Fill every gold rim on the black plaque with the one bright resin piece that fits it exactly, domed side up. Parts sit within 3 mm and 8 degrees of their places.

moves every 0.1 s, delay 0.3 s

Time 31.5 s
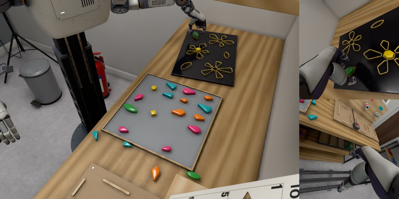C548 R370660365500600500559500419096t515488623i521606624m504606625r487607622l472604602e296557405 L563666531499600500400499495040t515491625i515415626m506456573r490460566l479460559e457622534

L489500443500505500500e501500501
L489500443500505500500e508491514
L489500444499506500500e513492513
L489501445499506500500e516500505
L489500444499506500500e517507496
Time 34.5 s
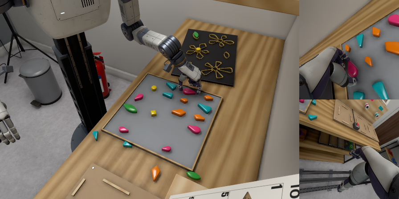C548 R370660365500600500559500419096t515488623i521606624m504606625r487607622l472604602e296557405 L539675423500600500406500533038t515490624i515417626m506456574r490460566l478461559e475642502

L500499500t500493499i500508499m500500497r500500497l501500498
L500493500t500492500
L501487501t501491499i501509499m500500497r500500497l501499497
L503481506500502500500t500490499i501509499m500500497r500500497
L506479514500505500500m500500497l501500498
L512482528501507501500m500500497r500500497l500500498
L518487541500507501500m500500497l500500498
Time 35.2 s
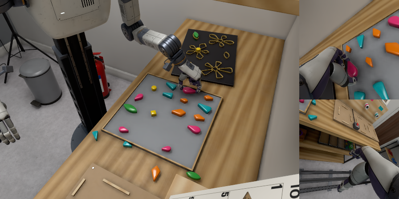C548 R370660365500600500559500419096t515488623i521606624m504606625r487607622l472604602e296557405 L539672423500600500406500533035t515488624i515419625m506456571r490460563l479460557e475642502

L521493550500508500500
L522496553500508500500m500500497r500499497l500499498
L523498554500508500500
L524499555500508500500m500500497l500499498
L524500555500508500500m500499498r500499498l500499498
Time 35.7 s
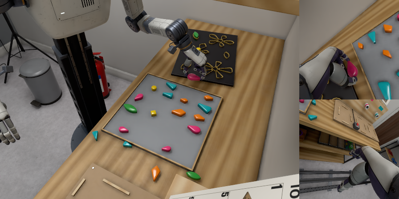C548 R370660365500600500559500419096t515488623i521606624m504606625r487607622l472604602e296557405 L546665439500600500410500543035t515488624i515419625m506456566r490460560l479460554e480635517

L524500555500508500500
L524500555500508500500
L523500555500507500500r499499499
L523500555500507500500e499476517
L524500554500508499500e495493505
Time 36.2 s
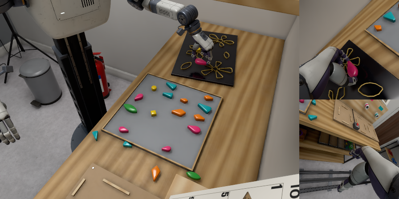C548 R370660365500600500559500419096t515488623i521606624m504606625r487607622l472604602e296557405 L559664466500600500417500556035t515488624i515419625m506455563r490458556l478458551e483617540

L524500554500508499500e496504497
L523500554500508500500e502505496
L523500554500508500500e510499499
L523501554501508500500e517494501
L523502554501508500500
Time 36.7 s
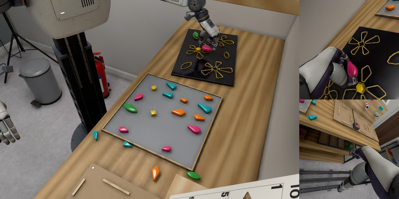C548 R370660365500600500559500419096t515488623i521606624m504606625r487607622l472604602e296557405 L572664494500600500426500567035t515488624i515419625m506455563r490458556l478458551e482607548

L523504554501508500500
L522506550500508500500
L519508544501508500500
L514508533501507500500
L509507522501506500500
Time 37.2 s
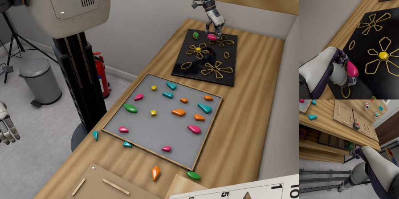C548 R370660365500600500559500419096t515488623i521606624m504606625r487607622l472604602e296557405 L584665522500600500436500577035t515487624i515419625m506455563r490458556l478458551e491605547

L504504511
hold
L500500500
hold
hold
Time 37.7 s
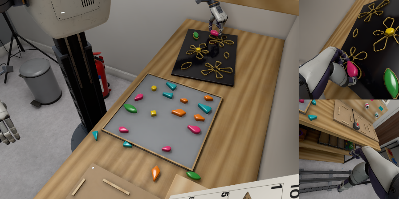C548 R370660365500600500559500419096t515488623i521606624m504606625r487607622l472604602e296557405 L591668537500600500445500583035t515488624i515419625m506455563r490458556l478458551e503604543

L501506499
L501511499
L500511500
L500508500
L500506500
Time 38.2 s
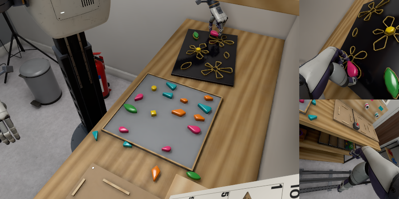C548 R370660365500600500559500419096t515488623i521606624m504606625r487607622l472604602e296557405 L591670537500600500445500583035t515488624i515419625m506455563r490458556l478458551e504604543

L500505501
L499504501
L499504501t501493500i500507500
Lt500498500i500502500
Lt500501500i500499500
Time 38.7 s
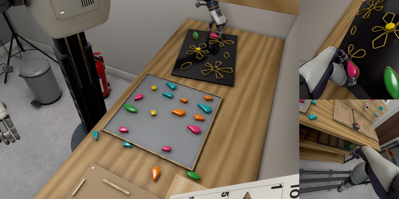C548 R370660365500600500559500419096t515488623i521606624m504606625r487607622l472604602e296557405 L591673537500600500445500583036t515488624i515419625m506455563r490458556l478458551e505605541

L500504501500500501500t500503500i500497500
Lt500505500i500495500
Li500495500m500501505r500500503l501502503
Li500494501m500501506r500501504l500501503
Lt500501500m500500506r500502507l501502506
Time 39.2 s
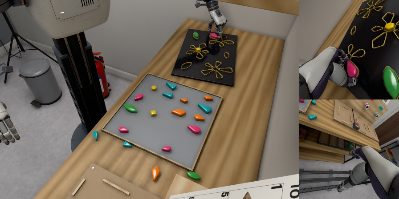C548 R370660365500600500559500419096t515488623i521606624m504606625r487607622l472604602e296557405 L591673537500600499445501583039t515490624i515418625m506455563r490458556l478458551e505606541

L500500500i501496501m500500506r500500504l500501503
L500496500m500500505r500500504
L499490499i501500500m500501504r500500502l501501503
L496484495500499500500i500502500r500500502
L491482488t500499500i499503499m500500501r500501503
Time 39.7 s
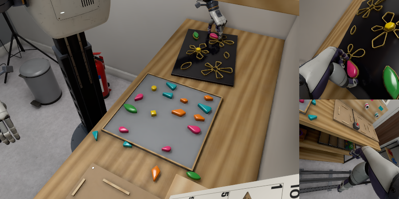C548 R370660365500600500559500419096t515488623i521606624m504606625r487607622l472604602e296557405 L591673537500600500445500583045t515494624i515411626m506456571r490459562l478460556e505606541

L485485477500498500500i499499500l500500501
L478490467500497500500t500493500i500504500m500500499r500501500e468501511
L473494460t501500500i500501500m500500501r500500501e465501510
L470496456499498500500t500496500i500506500m500500499r500500499
L470498454499497500500t500502500i500500499m500500501r500500501
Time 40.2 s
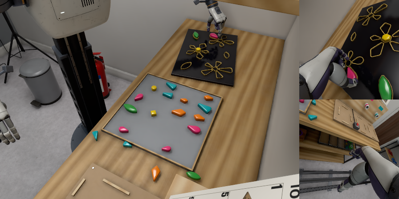C548 R370660365500600500559500419096t515488623i521606624m504606625r487607622l472604602e296557405 L587666531500600500443500582044t515493624i515412625m506456574r490460566l479461559e498605545

L470500453499497500500i500499500e469517493
L470501454500497500500t500502500i500498500e472519490
L470500454e475515491
L470499455500498500500
L470500455499497500500
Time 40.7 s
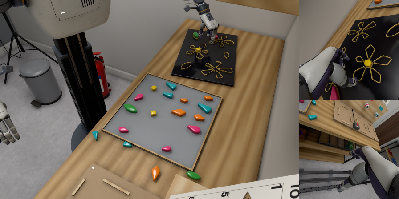C548 R370660365500600500559500419096t515488623i521606624m504606625r487607622l472604602e296557405 L571665508500600500439500579041t515491624i515414625m506456574r490460566l479461559e481608547

L470501454499497500500
L470500455499498500500
L469500454500498501500
L470500455500497501500
L470500454500497500500
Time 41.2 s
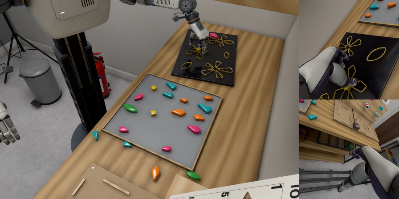C548 R370660365500600500559500419096t515488623i521606624m504606625r487607622l472604602e296557405 L555665485501600500435500576042t515492624i515414625m506456574r490460566l479461559e470614543

L470500454500498500500e483523474
L470500454500498500500e487520476
L470500454500497500500e494514483
L470501454e501509489
L471503456499498500500e504509488
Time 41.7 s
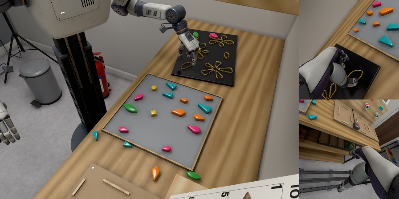C548 R370660365500600500559500419096t515488623i521606624m504606625r487607622l472604602e296557405 L539665462500600500432500573042t515492624i515414625m506456574r490460566l479461559e461623533

L472506459499497501500e506510488
L475508464e507510488
L482508473500498500500e504508489
L488507482e503505493
L494504491500499500500e503502497
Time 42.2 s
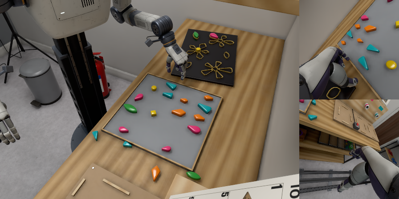C548 R370660365500600500559500419096t515488623i521606624m504606625r487607622l472604602e296557405 L524667440500600500428500569042t515492624i515414625m506456574r490460566l479461559e461630526

hold
hold
hold
hold
L500507500
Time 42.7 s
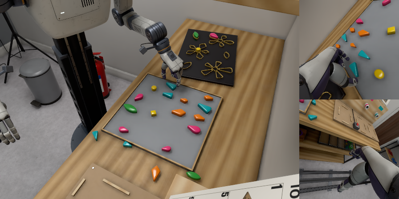C548 R370660365500600500559500419096t515488623i521606624m504606625r487607622l472604602e296557405 L519669433500600500427500568042t515492624i515414625m506456574r490460566l479461559e463632522

L500514501t500495500i500505500
L500515501
L500511500t500495500i500505500
L500506500t500496500i500505500
L500503500t500497500i500505500
Lt500497500i500505500
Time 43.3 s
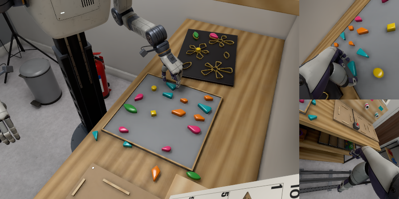C548 R370660365500600500559500419096t515488623i521606624m504606625r487607622l472604602e296557405 L519673434500600500427500568037t515489624i515418625m506456574r490460566l479461559e462632523

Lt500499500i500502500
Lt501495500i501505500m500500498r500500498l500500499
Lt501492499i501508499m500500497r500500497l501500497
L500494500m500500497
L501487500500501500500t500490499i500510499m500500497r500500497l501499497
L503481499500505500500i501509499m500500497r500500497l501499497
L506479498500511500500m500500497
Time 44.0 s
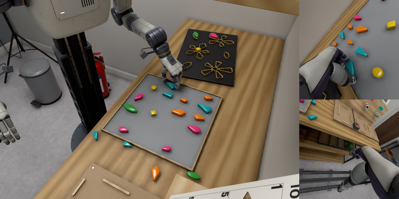C548 R370660365500600500559500419096t515488623i521606624m504606625r487607622l472604602e296557405 L519675434500600500427500568031t515486624i515422626m506456573r490460565l478461558e461632522

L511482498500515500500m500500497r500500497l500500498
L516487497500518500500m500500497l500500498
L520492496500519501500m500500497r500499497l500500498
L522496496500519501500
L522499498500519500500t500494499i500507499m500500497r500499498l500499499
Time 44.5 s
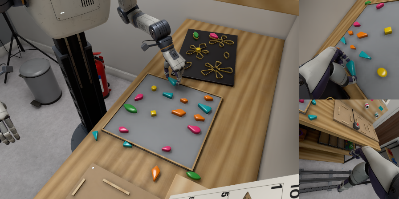C548 R370660365500600500559500419096t515488623i521606624m504606625r487607622l472604602e296557405 L522666433500600500437500577031t515485624i515423626m506456568r490460561l479460554e472630526

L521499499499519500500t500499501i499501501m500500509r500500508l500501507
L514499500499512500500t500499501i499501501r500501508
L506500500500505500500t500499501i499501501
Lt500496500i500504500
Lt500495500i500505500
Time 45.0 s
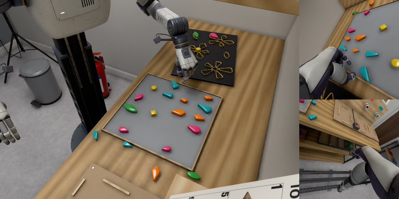C548 R370660365500600500559500419096t515488623i521606624m504606625r487607622l472604602e296557405 L532664431500600500466500594014t515474623i516434624m506457566r490459559l479460553e497621531

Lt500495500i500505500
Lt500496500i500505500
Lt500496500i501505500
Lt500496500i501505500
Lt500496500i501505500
